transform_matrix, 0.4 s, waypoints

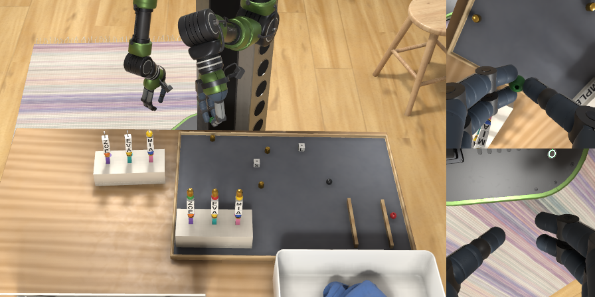R 73 -199 505, 0 -1 -100, 100 0 0, 27, tips 0 -23 145, 12 22 147, -12 22 147. L 402 332 1003, -1 1 -100, 41 91 1, 4, tips 0 11 145, 12 -11 147, -12 -10 147. Base. Camera 1283 1043 2102, -54 -42 -73, -63 78 2
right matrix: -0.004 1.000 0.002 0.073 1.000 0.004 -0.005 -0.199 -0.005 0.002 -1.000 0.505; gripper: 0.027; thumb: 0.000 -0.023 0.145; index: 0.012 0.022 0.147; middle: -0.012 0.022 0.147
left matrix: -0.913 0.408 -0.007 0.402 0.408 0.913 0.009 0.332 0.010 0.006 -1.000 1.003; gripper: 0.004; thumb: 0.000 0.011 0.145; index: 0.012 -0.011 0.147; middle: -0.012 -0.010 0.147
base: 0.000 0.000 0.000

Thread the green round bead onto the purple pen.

right matrix: -0.004 1.000 0.002 0.073 1.000 0.004 -0.006 -0.199 -0.006 0.002 -1.000 0.505; thumb: 0.000 -0.023 0.146; index: 0.012 0.021 0.147; middle: -0.012 0.021 0.147
left matrix: -0.727 0.686 -0.002 0.481 0.686 0.727 0.002 0.252 0.003 0.001 -1.000 1.005; gripper: 0.000; thumb: 0.000 0.005 0.143; index: 0.012 -0.007 0.145; middle: -0.012 -0.005 0.145
